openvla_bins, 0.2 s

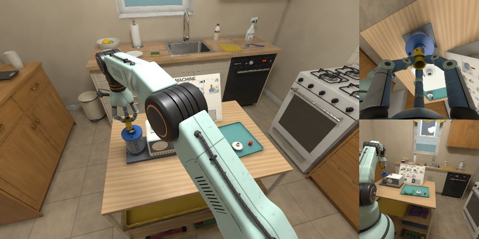R -231 -6 698, 0 74 67, 64 -51 58, 23, tips 0 -18 145, 18 10 147, -17 10 147. Base. Camera 704, 0 -74 -67

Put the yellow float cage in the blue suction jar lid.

128 132 133 139 135 120 14 128 128 128 128 128 128 128 128 128 128 128 128
